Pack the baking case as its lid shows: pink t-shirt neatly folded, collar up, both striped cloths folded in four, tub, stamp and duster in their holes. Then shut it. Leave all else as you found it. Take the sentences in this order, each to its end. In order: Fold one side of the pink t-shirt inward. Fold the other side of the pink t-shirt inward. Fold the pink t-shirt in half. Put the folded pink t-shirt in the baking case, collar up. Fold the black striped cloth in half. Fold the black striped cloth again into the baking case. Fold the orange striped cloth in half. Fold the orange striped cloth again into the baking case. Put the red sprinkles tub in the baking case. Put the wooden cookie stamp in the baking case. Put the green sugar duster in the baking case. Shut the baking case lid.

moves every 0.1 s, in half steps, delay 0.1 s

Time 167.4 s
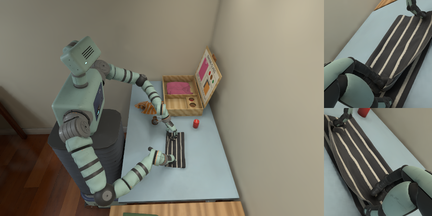C544 R515754395495599512594501534018t512524605i518555605m503555605e442705330 L520754446493599488413500550018t513476604i518445605m503446605e466697526

R496498499 L496498502
R496498499 L495496504
R494496498 L491496506
R491496498 L487496507
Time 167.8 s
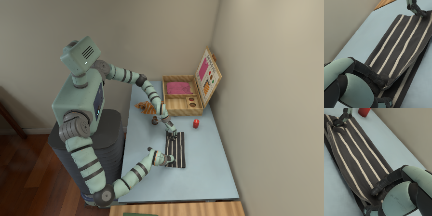C544 R514754394495599512594501534019t512524605i518555605m503555605e442705329 L520754446493599488413500550019t513476604i518445605m503445605e466697527

R488496499 L486498509
R487498497 L485498513
R486498495 L482498514
R488496496 L483496512
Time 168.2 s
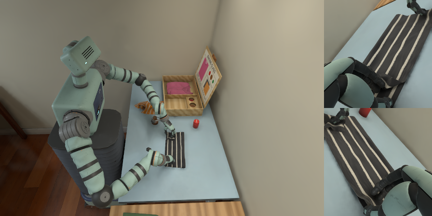C544 R512754394495599512594501534019t512524605i518555605m503555605e440705328 L517754448493599488413500550019t513476604i518445605m503445605e465697529

R487496497 L483496512
R486496495 L482498514
R486496495 L482498514
R486496495 L480496513
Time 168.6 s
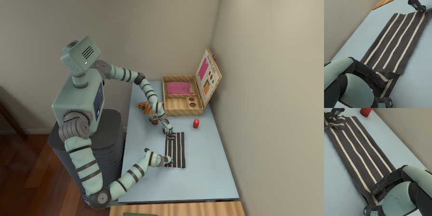C544 R510754392495599512594501534019t512524605i518555605m503555605e438704326 L513754451493599488413500550019t513476604i518445605m503445605e462698533

R486496495 L482496514
R486494495 L483496512
R488494496t500499500 L486496509t500501500i500499500m500499500
R490492500501498498500 L491494506498502499500
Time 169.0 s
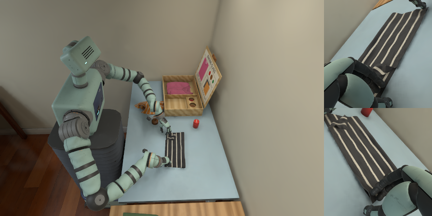C544 R507754391495599512594501534019t512524605i518555605m503555605e436704325 L510754453493599488413500550019t513476604i518445605m503445605e460698536

R492488501502498497500t500498500i500501500m500501500 L494490501498504496500t500502500i500498500
R492484501501496496500 L496484502498504496500t500501500i500499500m500499500
R492478501501494496500i500502500m500502500 L496480502498504496500t500501500i500499500m500498500
R493470502502496497500 L496474499498506496500t500501500m500499500
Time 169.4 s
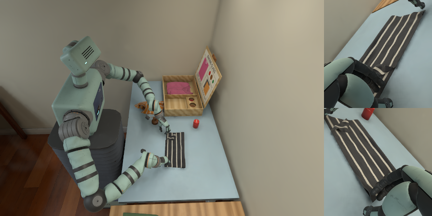C544 R506752391497599513593498536021t512522605i518556605m503556605e434703323 L509752454495599487414502551021t512478604i518444605m503444605e459697538

R493464502504496495500t500499500m500502500 L496468499497506498500t500502500i500499500m500498500
R493460502502496494500i500501500 L496464499497504498500i500499500
R494456505501496496500t500498500i500501500 L497460498496504495500i500498500
R496452505502494497500i500501500m500501500 L498458496496506495500e511476509
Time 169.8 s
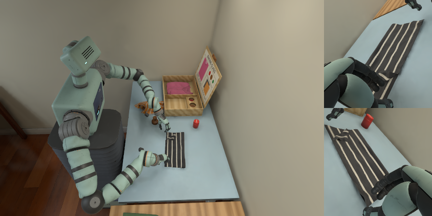C544 R505744391500599515592494539024t512521605i518558605m503558605e434699320 L508746454497599485416506555024t512479604i518443605m503442605e459694540

R498454506504494495500 L497460498498506496500
R499470504 L497472498
R498488503 L498488499
hold
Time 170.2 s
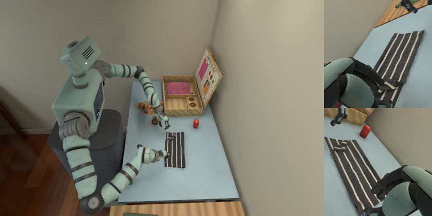C544 R504736392502599517590491542026t512520605i518558605m503559605e435695318 L508739453499599484419509557025t512480604i518441605m503442605e461690542

hold
L507498498502496501500
L514498495504492505500i500501500
L517498491507490508500
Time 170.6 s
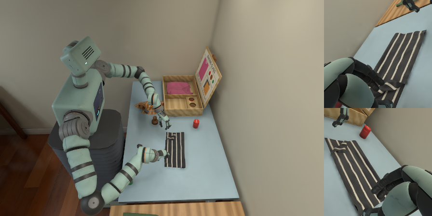C544 R504736392502599517590491542026t512520605i518558605m503559605e435695318 L509739452499599485417508556026t512480604i518441605m503442605e462690541

L521498489507488508500t500499500i500499500
L523500490508486509500t501500500i500501500
L524502488508486509500i500499500
L524506488508486509500i500501500m500501500
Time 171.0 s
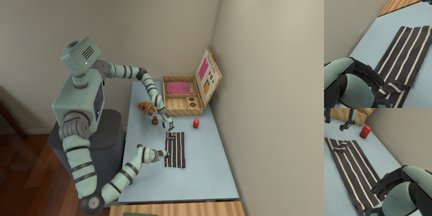C544 R504736392502599517590491542026t512520605i518558605m503559605e435695318 L514739450493599490412499548025t513479604i518442605m503442605e466689535

L525506487510484510500t500499500i500501500
L525508487510484510500t500496499i500502500
L525510487510484510500t500499500i500501500
L524512488508486509500t500497500i500502500m500501500
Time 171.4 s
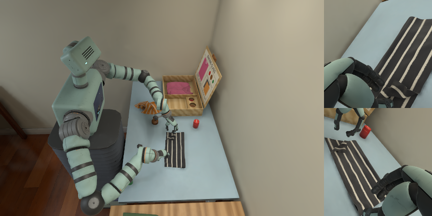C544 R504736392502599517590491542026t512520605i518558605m503559605e435695318 L520742447485599496408488537022t513478604i518443605m503442605e472688526

L523518490510486507500t500501500i500500501
L520528490508488506500i500500501
L514538491505490504500i500499500
L508536496
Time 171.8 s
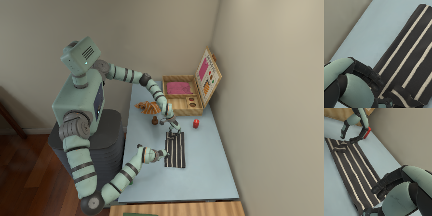C544 R504736392502599517590491542026t512520605i518558605m503559605e435695318 L525748444479598500406480526022t513478604i518443606m503443605e475688516

L502528501
L498516503500500500500
hold
hold
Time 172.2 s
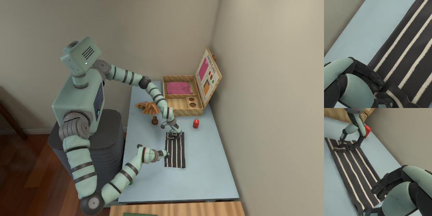C544 R504736392502599517590491542026t512520605i518558605m503559605e435695318 L526753444479598500405479525023t513478604i518443605m503443605e474691513

L497496500
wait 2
Lt500499500i500502500m500501500
L496498502t500497500
L495500504t500499500
L495500504t500498500i500502500
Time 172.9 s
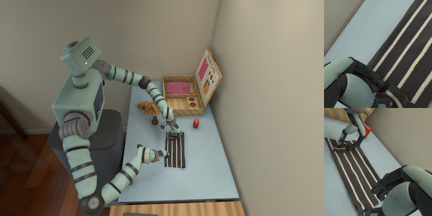C544 R504736392502599517590491542026t512520605i518558605m503559605e435695318 L526754444479598500405479525020t513477604i518444605m503444605e474692513

L494498501t500493499i500505499m500502500
L494498501t500497500i500504500m500504500
L495498504i500502500m500501500
L495498504t500502501m500501501
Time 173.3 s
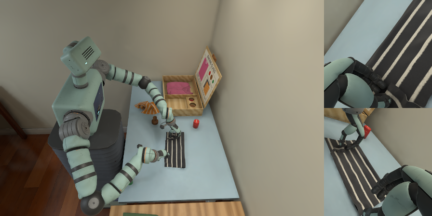C544 R504736392502599517590491542026t512520605i518558605m503559605e435695318 L525754444479598500405479525013t513473604i518448605m503446605e474692513

L493498502t500501500i500501500m500501500
Lt500494498i500505498m500503499
L495498504t500496500i500503500m500505500
L495498504t500498500i500501500m500501500
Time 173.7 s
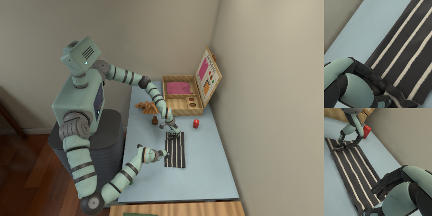C544 R504736392502599517590491542026t512520605i518558605m503559605e435695318 L524754444479598500405479525010t513472603i518451604m503448605e474692514

L494498501t500495499i500503500m500502500
L494498501t501487496i499508497m500504498
Lt501486495i499509497m500505498
L498496503
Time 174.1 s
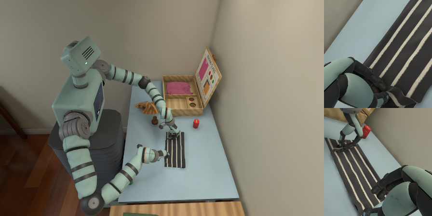C544 R504736392502599517590491542026t512520605i518558605m503559605e435695318 L523754444479598500405479525000t513465602i517454604m503452604e473692514

Li500507497m500503499
Li500508497
Lt501491497
L496498502
hold
Lt501491496i500509497m500502499
